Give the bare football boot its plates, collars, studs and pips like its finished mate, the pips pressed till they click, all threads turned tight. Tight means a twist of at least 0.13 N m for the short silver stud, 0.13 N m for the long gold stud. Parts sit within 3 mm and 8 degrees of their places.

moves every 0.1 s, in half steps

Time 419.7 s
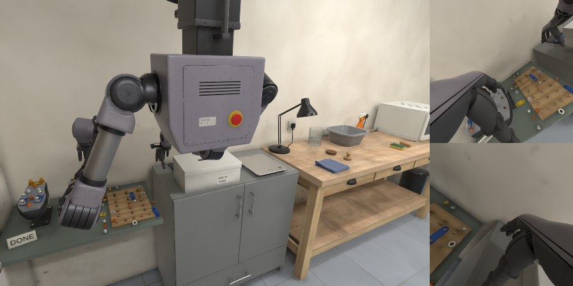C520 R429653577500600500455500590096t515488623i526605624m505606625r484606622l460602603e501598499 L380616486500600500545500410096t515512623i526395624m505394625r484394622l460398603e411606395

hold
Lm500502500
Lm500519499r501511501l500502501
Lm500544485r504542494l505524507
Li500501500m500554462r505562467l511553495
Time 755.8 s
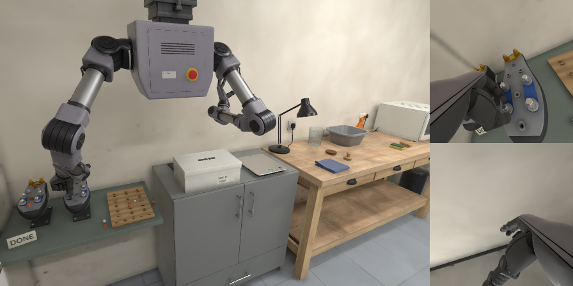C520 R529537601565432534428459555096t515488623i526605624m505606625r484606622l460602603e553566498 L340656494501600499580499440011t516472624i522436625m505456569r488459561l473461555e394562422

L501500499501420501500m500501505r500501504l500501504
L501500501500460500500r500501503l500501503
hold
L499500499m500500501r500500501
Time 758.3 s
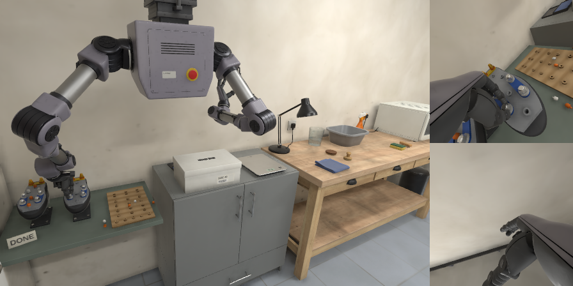C520 R529537601565432534428459555096t515488623i526605624m505606625r484606622l460602603e553566498 L340656495499600500516500401003t517467624i521442625m505456564r488459557l472461552e374552421

L500500500499538499500t501470487m500499499r500498499l500499499
L497500500500516500500
hold
hold
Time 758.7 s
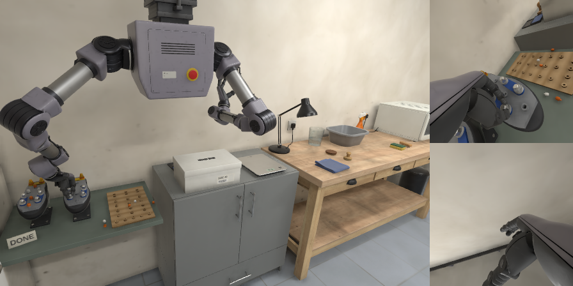C520 R529537601565432534427459555096t515488623i526605624m505606625r484606622l460602603e553566498 L341656495500600500499500400002t516466624i521443625m505455563r488457556l472460551e367549422

L494500503t500478491i498521490
Lt500492498i499507498
L493500504500498500500t500501500i500499500
L493500504500496500500
L496500501500494500500
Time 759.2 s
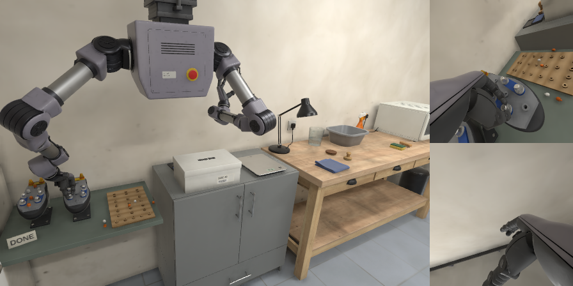C520 R529537601565432534427459555096t515488623i526605624m505606625r484606622l460602603e553566498 L341656495500600500500500400006t517469624i521441625m505455563r488457555l472460551e367549422

L496500501500494500500t499499500i500499500
Lt499501500i500498500
Lt499503499i500496499
hold
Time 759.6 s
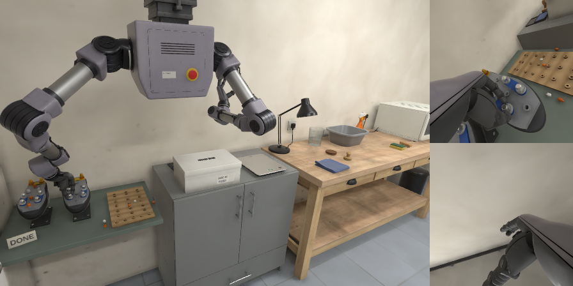C520 R529537601565432534428459555096t515488623i526605624m505606625r484606622l460602603e553566498 L340656495500600500503500400009t516471624i522438625m505455563r488457555l472460551e368550422

Lt500502499i500499500
Lt500501500i500500501m500501503r500501503l500501502
Lt499500501i500500501m500500506r500501505l501502505
Li500499501m500500506r500501505l501502505
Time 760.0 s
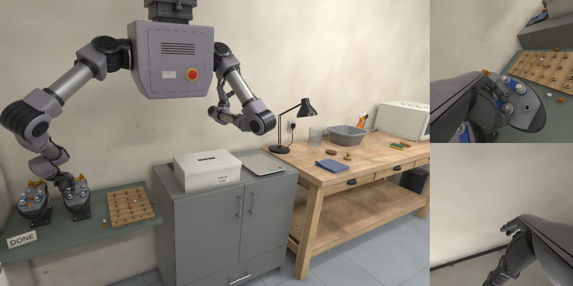C520 R529537601565432534428459555096t515488623i526605624m505606625r484606622l460602603e553566498 L340656495500600500503500400012t516473624i522436625m505456566r488458558l473461553e368550422

Li500499500m500500506r500501505l500501505
L501500499499496501500i500499500m500501505r500501505l500500504
L500500497499476501500m500501504r500502504l500500503
L500500497500454500500
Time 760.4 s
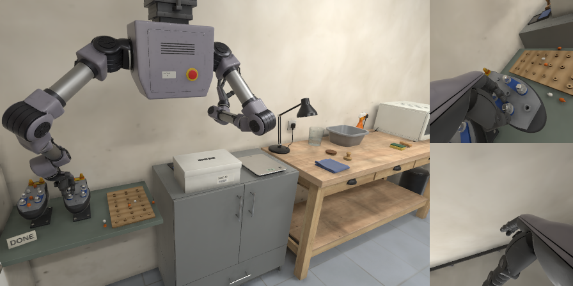C520 R528537601565432534428459555096t515488623i526605624m505606625r484606622l460602603e553566498 L340656495500600499510499400011t515472625i522435626m505457573r489459565l473462559e371551421

L503500497500444500500r500501501
L501500499501442501500
L501500501501452501500
L501502501501474501500
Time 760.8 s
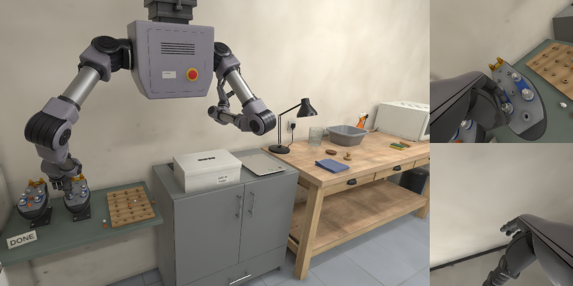C520 R529537601565432534427459555096t515488623i526605624m505606625r484606622l460602603e553566498 L340656494500600499547499412011t515472625i522435626m505457574r489460566l473462559e385557420

L499502501501492501500
hold
hold
Lt500496500i500504500
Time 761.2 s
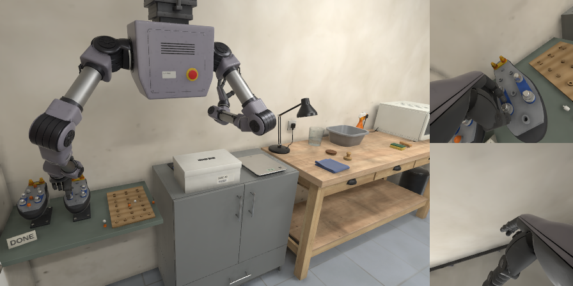C520 R529537601565432534428459555096t515488623i526605624m505606625r484606622l460602603e553566498 L340656494500600500550500413011t515472625i522435626m505457574r489460566l473462559e386558420

Lt500494500i500505500
L500500500500502500500i500506500
Lt500495500i500506500
Lt500498499i500502499
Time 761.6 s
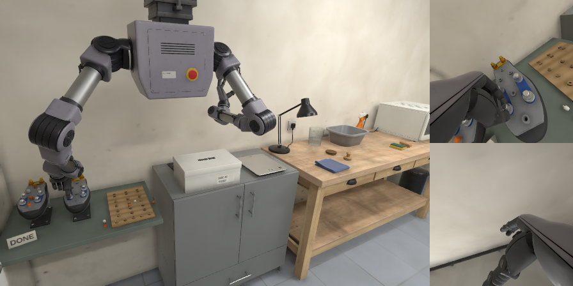C520 R529537601565432534428459555096t515488623i526605624m505606625r484606622l460602603e553566498 L340656494500600500549500413005t515468625i522441626m505457574r489460566l473462559e386558420

L500500500500506500500t501487496i499512495m500500499r500500499l500500499
L500500500500526500500t502476490i498522489m500500497r500500497l500500497
L499500501500546500500t504469486i498529485
L499500501500556500500m500500497r500500497l500500498
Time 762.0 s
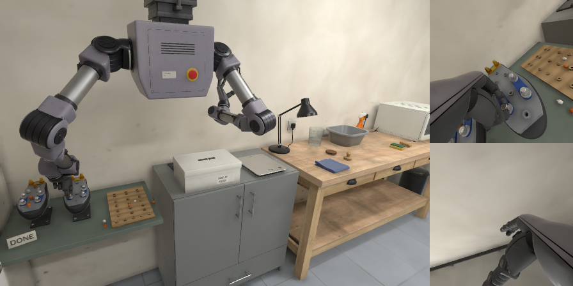C520 R529537601565432534427459555096t515488623i526605624m505606625r484606622l460602603e553566498 L340657494500600500529500404002t516466624i521442625m505457571r489460563l473462557e381555420

L500500503500560500500m500500497r500500497l500500498
L501500501499558499500t502470487m500500497l500500498
L503498503499538499500t500470487m500500497r500500497l500500498
hold
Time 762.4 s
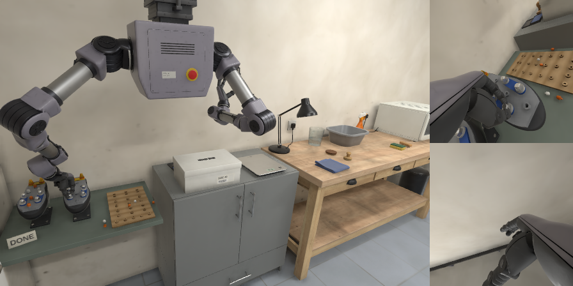C520 R528537601565432534428459555096t515488623i526605624m505606625r484606622l460602603e553566498 L340656495500600500497500400003t518467624i521441625m505457567r489460559l473462554e366549423

Lm500500497r500499497l500499498
L500500500
hold
Lm500499498r500499499l500499498
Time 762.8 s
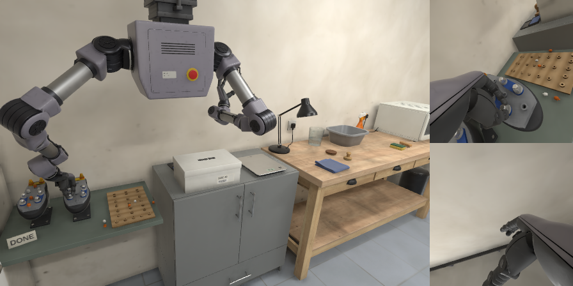C520 R529537601565432534427459555096t515488623i526605624m505606625r484606622l460602603e553566498 L341656495501600500497500400001t514466624i521443625m505457565r488459557l473461552e366549423

Lt503477491i498521490m500499499l500499499
Lt501492498i500507498
L493498501t500501500i500499500m500501501r500501501l500501501
hold
Li500500499
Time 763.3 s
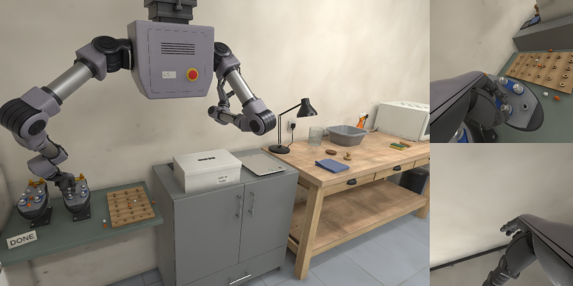C520 R529537601565432534427459555096t515488623i526605624m505606625r484606622l460602603e553566498 L341656495500600500496500400005t514469624i522440625m505457564r488459557l473461552e366548423

Lt500500499i500500499
Lt499502500i500498500
Lt500504500i501496500m500500503r500500502l500500502
Lt500504500i500495500m500500506r500501505l500501505
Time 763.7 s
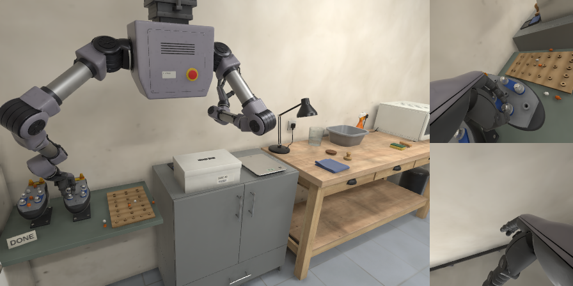C520 R529537601565432534428459555096t515488623i526605624m505606625r484606622l460602603e553566498 L340656495500600500496500400010t514472624i522437625m505457566r489460559l473462554e366549423

Lt501502500i500497500m500500506r500501506
Lm500499506r500500505l500500504
L500492500r500500504l500500503
L500484500
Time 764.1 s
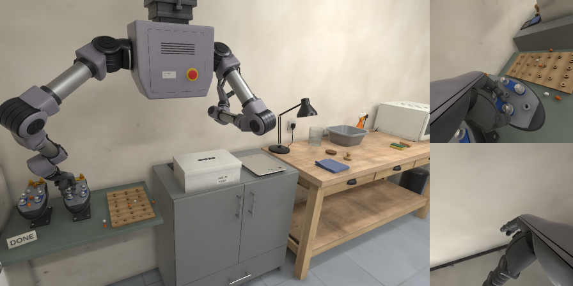C520 R529537601565432534428459555096t515488623i526605624m505606625r484606622l460602603e553566498 L340655495500600500496500400012t515473624i522435625m505456573r489460565l473462559e365548423

L499476499m500500501r500500501
L500472500500498500500
L497478503496492493500
L497486506490482484500
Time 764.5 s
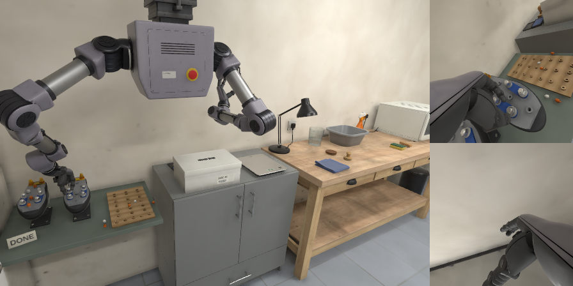C520 R529537601565432534427459555096t515488623i526605624m505606625r484606622l460602603e553566498 L340650495504600498500498400012t515473624i522435625m505456574r489460566l473462559e362542422

L493490510483468477500
L493492510476456470500
L491494511473450470500
L490496513472448474500
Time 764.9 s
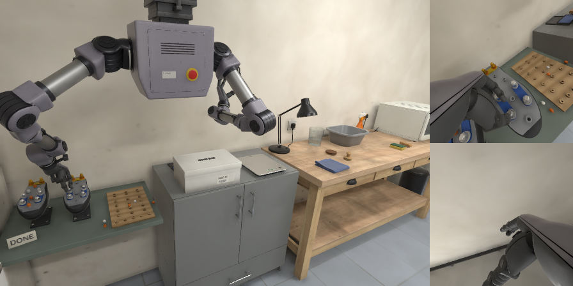C520 R528537601565432534428459555096t515488623i526605624m505606625r484606622l460602603e553566498 L339648497526595486530478407012t515473624i522435625m505456574r489460566l473462559e359544424

L491498511472446477500
L491498508472444480500
L491498508473442484500
L493500510473442487500
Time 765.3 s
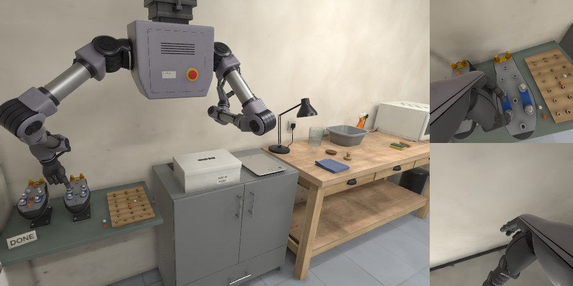C520 R529537601565432534428459555096t515488623i526605624m505606625r484606622l460602603e553566498 L338648498546587482559455433012t515473624i522435625m505456574r489460566l473462559e360550427

L494500508473440490500
L493500507473440493500
L494500506475438497500
L494500508476438498500
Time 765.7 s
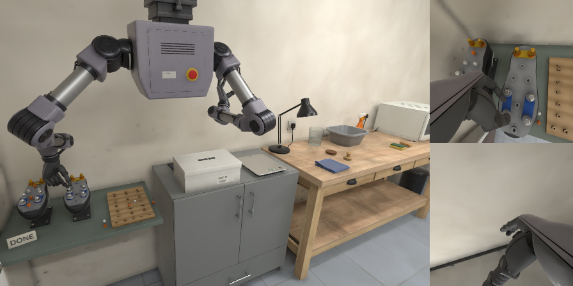C520 R529537601565432534428459555096t515488623i526605624m505606625r484606622l460602603e553566498 L337648500557582490578443475012t515473624i522435625m505456574r489460566l473462559e364557432

L496500507476440501500
L496500507476440504500
L499500507477440505500
L497500506477440508500
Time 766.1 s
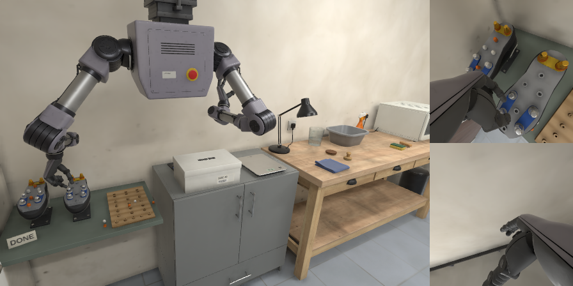C520 R529537601565432534428459555096t515488623i526605624m505606625r484606622l460602603e553566498 L336648502556583502581445521012t515473624i522435625m505456574r489460566l473462559e369566437

L499500504477440511500
L500500506477440514500
L501500507477440514500
L500500508477442517500
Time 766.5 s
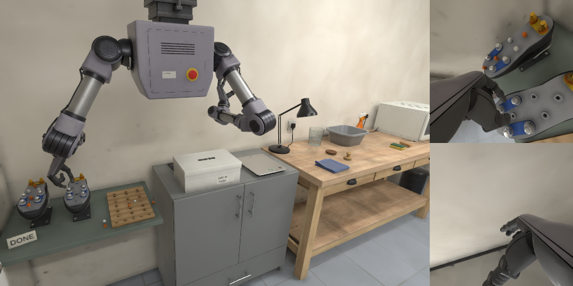C520 R529537601565432534428459555096t515488623i526605624m505606625r484606622l460602603e553566498 L336648504545589511566459563012t515473624i522435625m505456574r489460566l473462559e375575446

L500500508479444521500
L501502507479442521500
L501502507479442524500
L500502508479444527500
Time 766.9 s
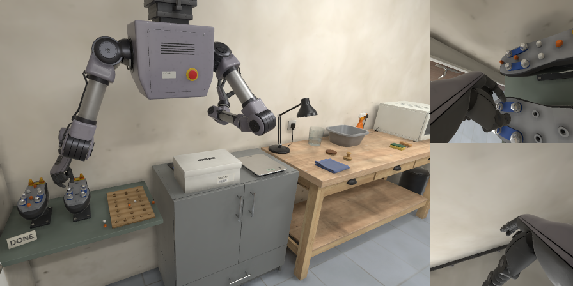C520 R528537601565432534428459555096t515488623i526605624m505606625r484606622l460602603e553566498 L335648505524597511538480590012t515473624i522435625m505456574r489460566l473462559e382582457

L503506509477444528500
L503506509480448528500
L503506506484458524500
L503510503487470518500
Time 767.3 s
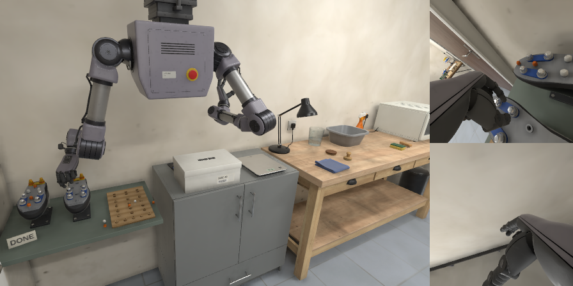C520 R529537601565432534428459555096t515488623i526605624m505606625r484606622l460602603e553566498 L335650506503600502506497600012t515473624i522435625m505456574r489460566l473462559e387587469

L501516501493484510500
L500522503
L499524499
L500520500500500500500
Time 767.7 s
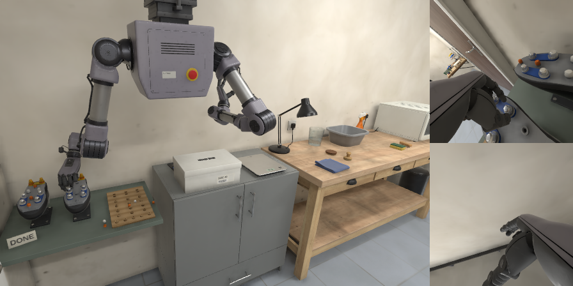C520 R529537601565432534428459555096t515488623i526605624m505606625r484606622l460602603e553566498 L335654506500600500502500600012t515473624i522435625m505456574r489460566l473462559e388588473

L500514500
L500510500
hold
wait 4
Lt500497500i500502500
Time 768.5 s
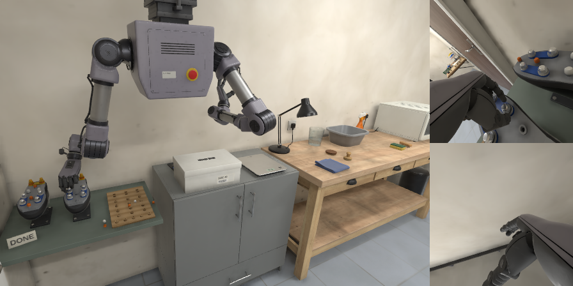C520 R529537601565432534428459555096t515488623i526605624m505606625r484606622l460602603e553566498 L335656506500600500502500600012t515473624i522435625m505456574r489460566l473462559e388588474

Lt500495500i499503500
L500500500500502500500t500495500i499504500
Lt500496500i499504500
Lt501501500i500504500
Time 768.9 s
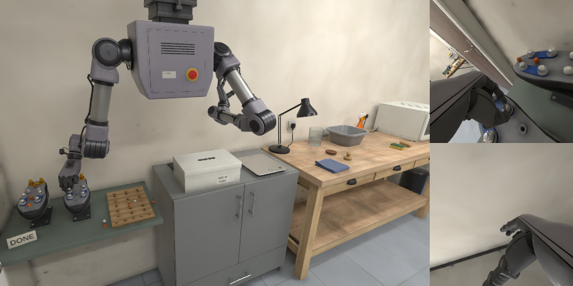C520 R529537601565432534428459555096t515488623i526605624m505606625r484606622l460602603e553566498 L335656506500600500503500600006t515469625i522439625m505456574r489460566l473462559e389588474

L499500499500506500500t500499500i500499500
L499500499500530500500t501493498i500504498l500500499
L500500500500556500500t501487496i499510496m500500497r500500497l500500497
L500500497500580500500t502486496i499511496
